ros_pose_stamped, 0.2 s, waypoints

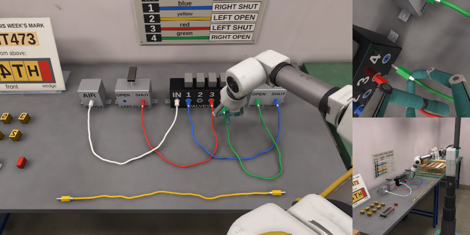R 598 -431 899, 38 -5 -92, -92 11 -39, 35, tips 0 53 154, 8 3 200, -9 4 200. Base. Camera 40 -193 1594, 62 -7 -78, -13 -99 -2
pose: {position: {x: 0.5982, y: -0.4313, z: 0.8991}, orientation: {x: -0.649, y: 0.735, z: -0.149, w: 0.130}}
gripper: {position: 0.0351}
thumb: {thumb_x: 0.0000, thumb_y: 0.0532, thumb_z: 0.1541}
index: {index_x: 0.0081, index_y: 0.0033, index_z: 0.1998}
middle: {middle_x: -0.0090, middle_y: 0.0040, middle_z: 0.1995}
base: {forward: 0.0000, left: 0.0000, turn_left: 0.000}

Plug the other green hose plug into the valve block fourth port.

pose: {position: {x: 0.5988, y: -0.4312, z: 0.8989}, orientation: {x: -0.647, y: 0.737, z: -0.150, w: 0.129}}
gripper: {position: 0.0201}
thumb: {thumb_x: 0.0000, thumb_y: 0.0533, thumb_z: 0.1545}
index: {index_x: -0.0036, index_y: 0.0017, index_z: 0.1961}
middle: {middle_x: 0.0022, middle_y: 0.0024, middle_z: 0.1959}
base: {forward: 0.0002, left: 0.0000, turn_left: 0.000}
